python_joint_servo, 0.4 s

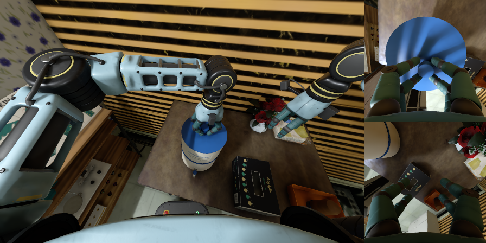R joints 85 88 -67 125 100 -105 102, 357 -353 306, 0 0 -100, 44 -90 0, 57, tips 19 -37 131, 19 36 131, -19 37 131, -19 -37 131. L joints 104 0 -95 89 -76 86 -3, 382 -94 262, 0 0 -100, 0 -100 0, 19, tips 18 18 130, 19 -17 130, -19 -13 130, -19 13 130. Torso joints 742. Base. Camera 128 -4 641, 61 -1 -79, -3 -100 0
right.servo_j([1.478, 1.536, -1.165, 2.175, 1.748, -1.830, 1.781])
right.gripper.move(0.057)
right.move_thumb(0.019, -0.037, 0.131)
right.move_index(0.019, 0.036, 0.131)
right.move_middle(-0.019, 0.037, 0.131)
right.move_ring(-0.019, -0.037, 0.131)
left.servo_j([1.807, 0.007, -1.654, 1.548, -1.334, 1.494, -0.048])
left.gripper.move(0.019)
left.move_thumb(0.018, 0.018, 0.130)
left.move_index(0.019, -0.017, 0.130)
left.move_middle(-0.019, -0.013, 0.130)
left.move_ring(-0.019, 0.013, 0.130)
torso.move(0.742)
base.move(0.000, 0.000, 0.000)

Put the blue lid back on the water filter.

right.gripper.move(0.058)
right.move_index(0.019, 0.037, 0.131)
left.servo_j([1.814, 0.011, -1.648, 1.552, -1.328, 1.501, -0.047])
left.gripper.move(0.051)
left.move_thumb(0.018, 0.038, 0.131)
left.move_index(0.019, -0.038, 0.131)
left.move_middle(-0.019, -0.038, 0.132)
left.move_ring(-0.019, 0.038, 0.132)
